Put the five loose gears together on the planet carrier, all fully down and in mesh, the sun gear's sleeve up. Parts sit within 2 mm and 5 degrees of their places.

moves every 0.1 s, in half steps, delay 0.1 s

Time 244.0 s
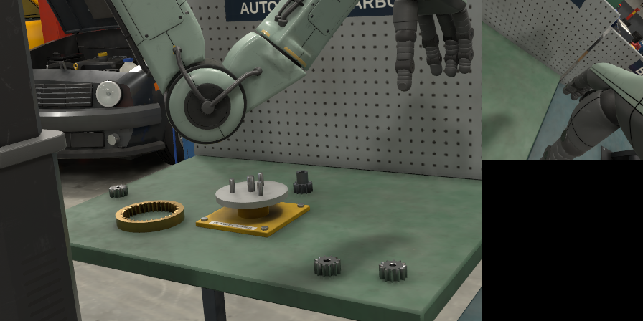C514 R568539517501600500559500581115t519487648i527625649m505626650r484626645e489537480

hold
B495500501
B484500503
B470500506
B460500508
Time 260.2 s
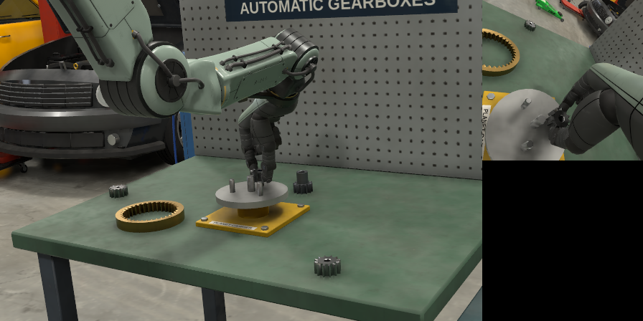C514 R505592586500600500458500591018t519531648i521581650m508554576r487552568e469530494

hold
R500500500
hold
hold
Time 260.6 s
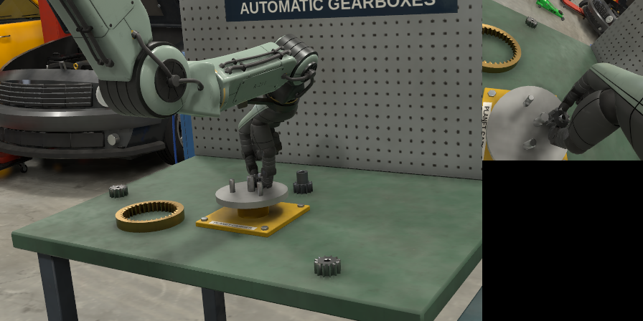C514 R505594586500600500458500591018t520531648i521581650m508554576r487552568e469530494

Rt501512497i501488497
Rt500504499i500496499
Rt500499500i500501500
hold
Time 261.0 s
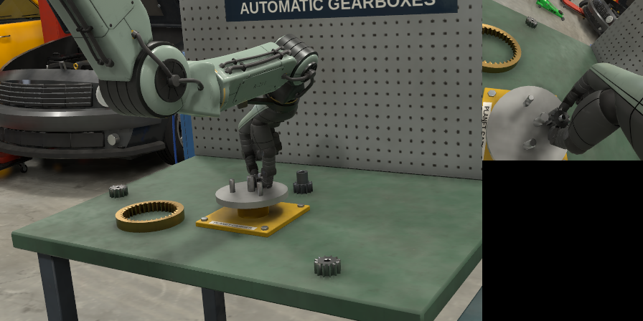C514 R505593586501600500458500591020t520529648i520583650m508554576r487552568e469530494

Rt500499500i500501500
hold
Rt500498500i500502500
Rt500497500i500502500
hold
Rt500499500m500499505r500498504
R500496500t500498500i500502500m500498509r500499506
R500476500500504500500t499495500i499505500m500498509r500499506
R500456494500508500500i499505500m500500507r500499507
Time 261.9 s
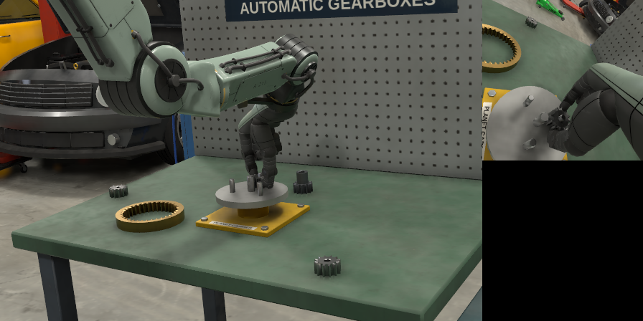C514 R505593586501600500458500591024t520526648i520586650m508553580r487550571e469530494

R509452467500518500500m500500505
R519458437501530502500i500502500m500500503r500498505
R526472413499536503500m500500502
R530488399498538501500
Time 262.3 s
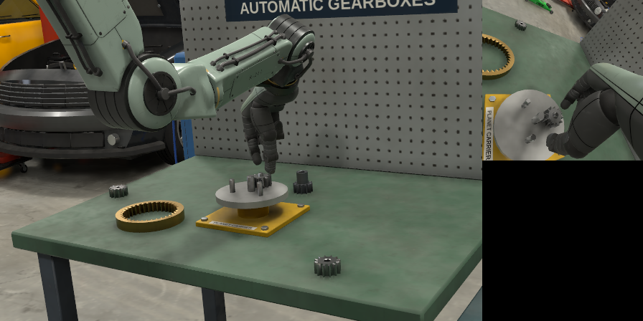C514 R507583579500600500471500596031t519521648i519591650m508552588r487549578e465535486

R531502396498538501500m500500501
R531508396498538501500
R533512395497538499500
R533516395497538499500
